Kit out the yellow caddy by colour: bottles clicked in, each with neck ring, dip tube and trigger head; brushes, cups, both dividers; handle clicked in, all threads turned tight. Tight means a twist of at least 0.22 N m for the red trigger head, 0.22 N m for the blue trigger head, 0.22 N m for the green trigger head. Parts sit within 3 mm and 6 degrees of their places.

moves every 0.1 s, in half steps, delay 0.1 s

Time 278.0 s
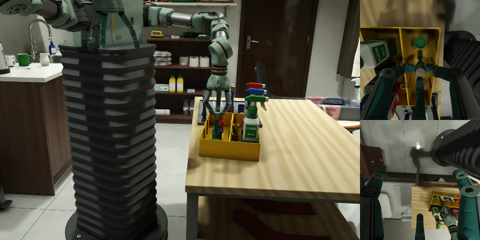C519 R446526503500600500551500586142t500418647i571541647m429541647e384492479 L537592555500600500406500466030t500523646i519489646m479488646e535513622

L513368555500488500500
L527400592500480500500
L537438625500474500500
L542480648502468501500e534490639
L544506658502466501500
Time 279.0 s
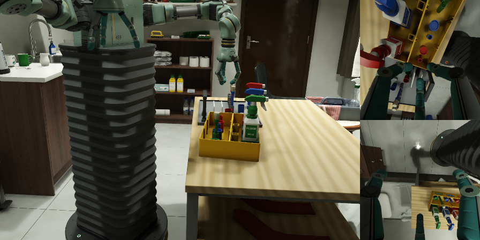C519 R446526503500600500551500586142t500418647i571541647m429541647e384492479 L552574605500600500425500434035t500525647i522487646m478487646e544498671

L546526657500466500500
L544524658500466500500
L545524659502466501500
L545524656502466501500
L546524655500466500500
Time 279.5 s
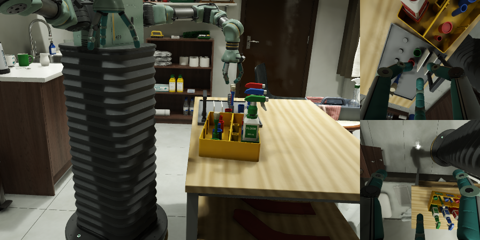C519 R446526503500600500551500586142t500418647i571541647m429541647e384492479 L561580639500600500445500417035t500525647i522487646m478487646e536502700

L542524653501466498500
L540522647501468498500
L534518626501472498500
L527514597500478500500
L515506556
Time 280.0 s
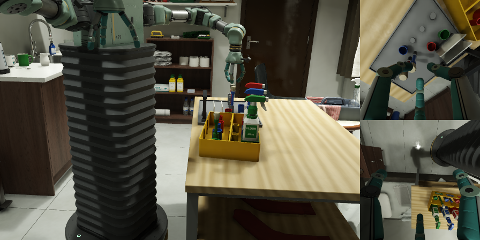C519 R446526503500600500551500586142t500418647i571541647m429541647e384492479 L570586670500600500466500406035t500525647i522487646m478487646e525506719

L507502524
L500498504
hold
hold
hold
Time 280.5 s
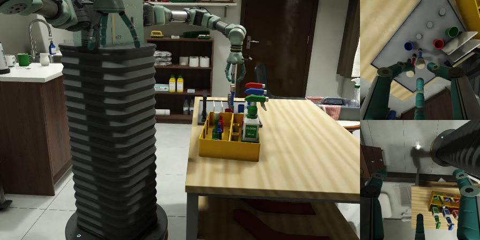C519 R446526503500600500551500586142t500418647i571541647m429541647e384492479 L572587675500600500469500405035t500525647i522487646m478487646e522507722

hold
hold
L496496498
hold
hold
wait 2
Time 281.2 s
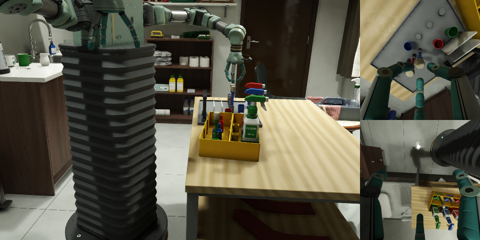C519 R446526503500600500551500586142t500418647i571541647m429541647e384492479 L572586675500600500469500405035t500525647i522487646m478487646e522507721

L497516501
L497536501
L496558503
L497564501
L497564501
L497556501t500495500i497502500m503502500
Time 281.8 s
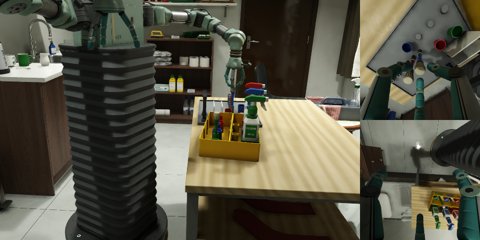C519 R446526503500600500551500586142t500418647i571541647m429541647e384492479 L571595675499600500469500405035t500525647i522487646m478487646e524509720

L497538501m504502500
L497518501t500495500i496502500m504502500
L497504501t500495500i496502500m504502500
L498500499t500495500i496502500m504502500
Lt500495500i496502500m504502500
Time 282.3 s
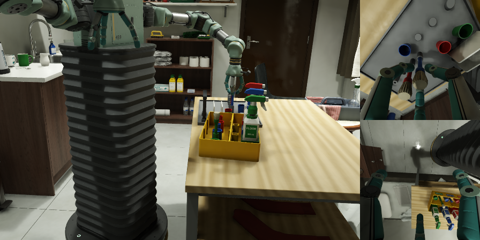C519 R446526503500600500551500586142t500418647i571541647m429541647e384492479 L571603675500600500469500405025t500519647i518489646m482489647e525512718

L498500499t500495500i496502500m504503500
Lt500495500i496503500m504503500
Lt500496498i496503498m504503498
Lt500491495i488507493m512507493
Lt500485491i482511488m519511487
Lt500484491i481511488m520511487
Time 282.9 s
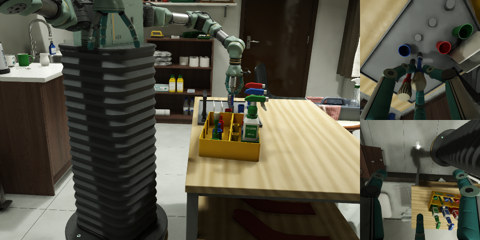C519 R446526503500600500551500586142t500418647i571541647m429541647e384492479 L571603675500600500469500405016t500514647i515491646m485492647e525512718

L497492501t500485492
L497468501
L497438501
L496402498
Re504498500 L495380493e490458515
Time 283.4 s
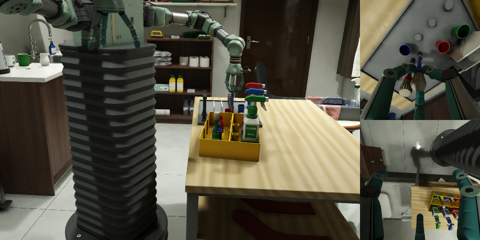C519 R446526503500600500551500586142t500418647i571541647m429541647e384492479 L572600675500600500469500405015t500513646i514491646m486492646e524511719

L486376467
L476388439
L465426401
L459462375
L453496361
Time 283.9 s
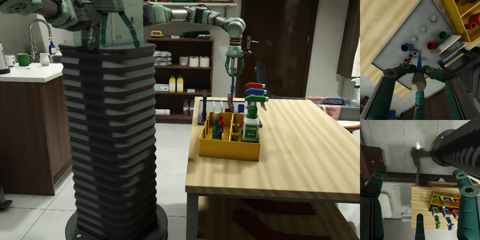C519 R446526504500600500551500586142t500418647i571541647m429541647e384491479 L569576666500600500469500405015t500513646i514491646m486492646e524503719

L451510355
L449518356
L449518356e554504388
L448520358
L449518356
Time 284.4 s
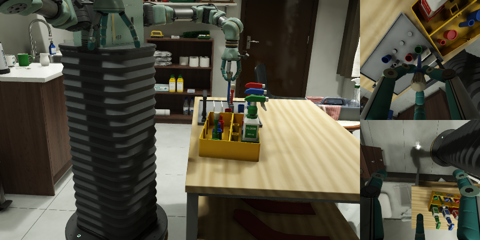C519 R446526503500600500551500586142t500418647i571541647m429541647e384491479 L559578635500600500469500405015t500513646i514491646m486492646e536503700

L449518356
L450518357
L449520359
L451518364
L458514381
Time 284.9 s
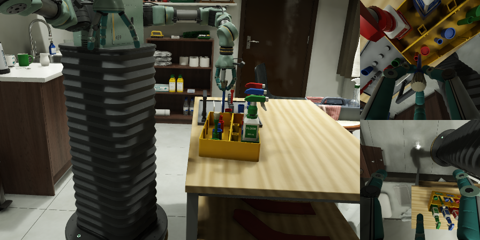C519 R446526503500600500551500586142t500418647i571541647m429541647e384491479 L549583604500600500469500405015t500513646i514491646m486492646e544506672

L467510407
L480506446
hold
hold
hold
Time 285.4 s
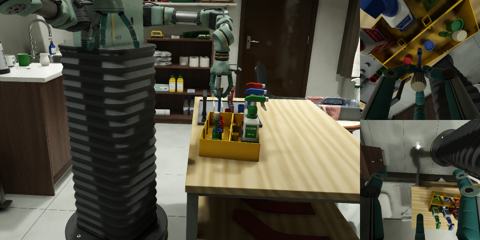C519 R446526503500600500551500586142t500418647i571541647m429541647e384491479 L542586585500600500469500405015t500513646i514491646m486492646e544509653

L500498504498500499500
hold
hold
L498508499501500498500
L498522499
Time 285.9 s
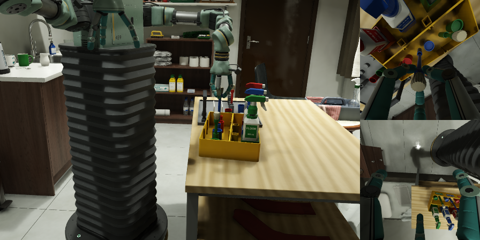C519 R446526503500600500551500586142t500418647i571541647m429541647e384491479 L542586585500600500469500405015t500513646i514491646m486492646e544509654

L497542501501500498500
L499556502
L498568504
L499570502
L498562504
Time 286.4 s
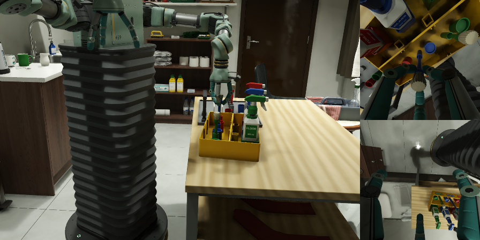C519 R446526503500600500551500586142t500418647i571541647m429541647e384491479 L542595584501600500469501405015t500513646i514491646m486492646e543515652

L499546502t500486492i480510488m519510488
L498528504
hold
hold
hold
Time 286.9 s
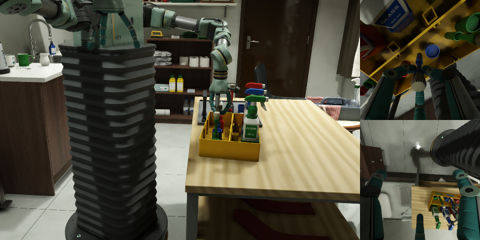C519 R446526503500600500551500586142t500418647i571541647m429541647e384491479 L542605584501600500469501405015t500513646i514491646m486492646e542521651

L499496502t500493497i490506495m510505495
Lt500499500i499500500m501500500
L499494502t500501500i501499500m499499500
L498490504t500503500i502499500m498499500
L498466504t500504499i503499499m497499499
L500436504t500509500i507496500m493496500
L500400504t500509500i506497500
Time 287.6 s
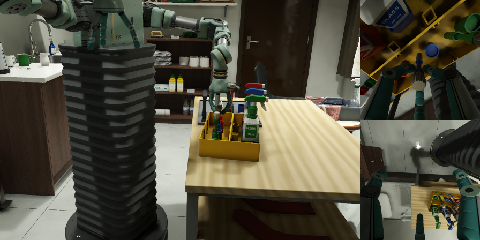C519 R446526503500600500551500586142t500418647i571541647m429541647e384491479 L542603584501600500469501405021t500517646i517490646m483490646e543520651

L501378510m496498501
L507368529i501500500
L514376553
L524398586
L532424613
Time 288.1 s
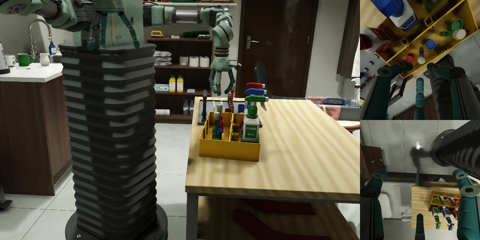C519 R446526503500600500551500586142t500418647i571541647m429541647e384491479 L543579588501600500469500405035t500525646i522487646m478487647e544505657

L540456636
L543480647
L544502649
L544514649
L544524649
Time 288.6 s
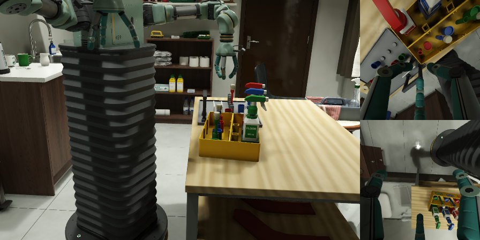C519 R446526503500600500551500586142t500418647i571541647m429541647e384491479 L552570615501600500469500405035t500525646i522487646m478487647e541498684

L542530648
L543534647
L543538647502500501500
L543538647
L543536647
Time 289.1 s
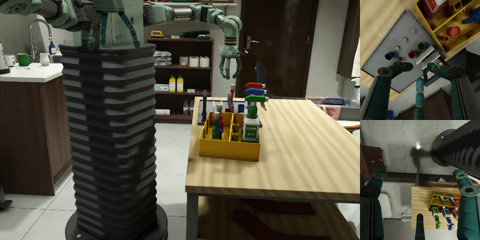C519 R446526503500600500551500586142t500418647i571541647m429541647e384491479 L561576647501600500469500405035t500525646i522487646m478487647e531502710

L541534646
L540534640500500500500
L534530621
L527524597
L516512559
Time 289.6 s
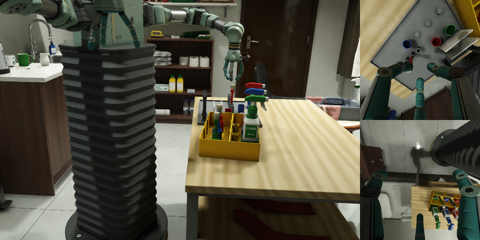C519 R446526503500600500551500586142t500418647i571541647m429541647e384491479 L570585678500600500469500405035t500525646i522487646m478487647e520506724

hold
hold
L498496499
hold
L498500499
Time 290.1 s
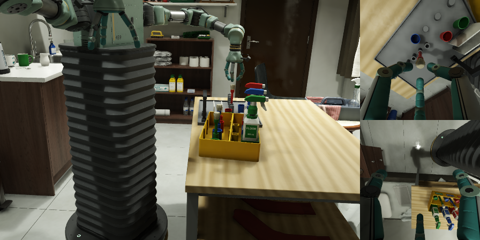C519 R446526503500600500551500586142t500418647i571541647m429541647e384491479 L572587685500600500469500405035t500525646i522487646m478487647e518507726

L498516499
L496536498
L496554500
L496562500
L497562501
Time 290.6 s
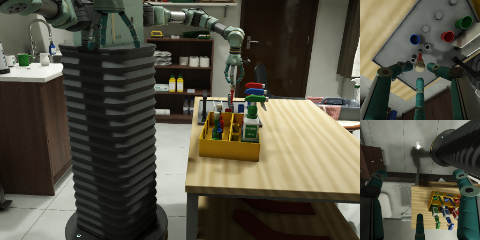C519 R446526503500600500551500586142t500418647i571541647m429541647e384491479 L572592685500600500469500405035t500525646i522487646m478487647e519508725

L497556501t500497501i497502501m504502500e518510480
L498538499t500496501m505503500
Lt500495500i496502500m505503500
L498504499t500494500i495503500m505503500
L497500501t500494500i495503500m505503500
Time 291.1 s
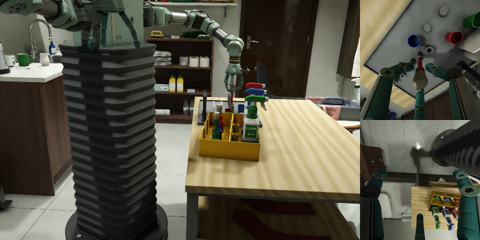C519 R446526503500600500551500586142t500418647i571541647m429541647e384491479 L572603685500600500469500405027t500522647i520489647m482490647e522510722

L497500501t500495500i495503500m505503500
Lt500494500i495503500m505503500
L498500499t500496498i495503497m505503497
Lt500491495i487507493m513507493
Lt500485491i480511487m520511487
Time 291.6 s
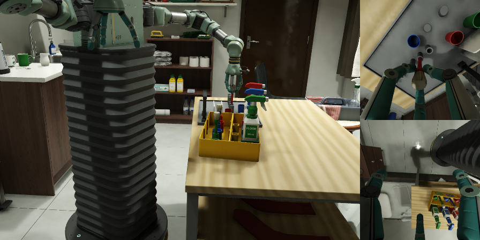C519 R446526503500600500551500586142t500418647i571541647m429541647e384491479 L572603685500600500469500405017t500516647i515491647m486492647e522511722

L497498501t500484491i479512487m521512486
hold
L497492501t500485492
L497470501
L498440499
L496404498
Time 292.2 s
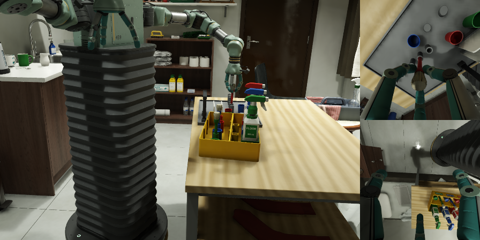C519 R446526503500600500551500586142t500418647i571541647m429541647e384491479 L572601685500600500469500405015t500515646i514492646m487493646e522510722

L495382493
L488376473
L480384448
L468408417
L460434389
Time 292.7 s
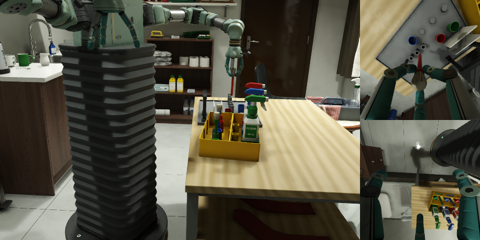C519 R446526504500600500551500586142t500418647i571541647m429541647e384491479 L570578680500600500469500405015t500515646i514492646m487493646e518505726

L454466370
L450490361
L449510360e559488416
L448520362e561494405
L449526363
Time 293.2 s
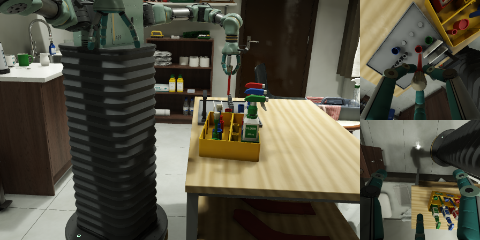C519 R446526503500600500551500586142t500418647i571541647m429541647e384491479 L561573651500600501469501405015t500515646i514492646m487493646e528502715

L449530363
L451534364
L452538371
L459540396
L469540424
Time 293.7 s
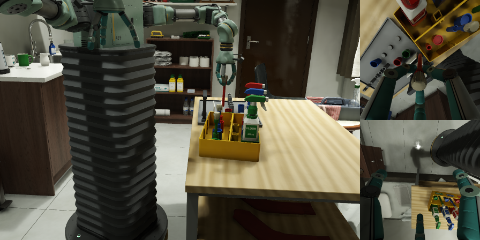C519 R446526503500600500551500586142t500418647i571541647m429541647e384492479 L551581622500600501469501405015t500515646i514492646m487493646e539504692

L482528458
hold
hold
L500498504498500499500
hold
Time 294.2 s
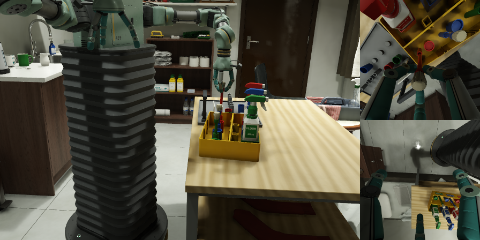C519 R446526503500600500551500586142t500418647i571541647m429541647e384492479 L548586614500600500469500405015t500515646i514492646m487493646e542507682

L499500502
L497510501
L496524503502500496500
L496542503
L496556503
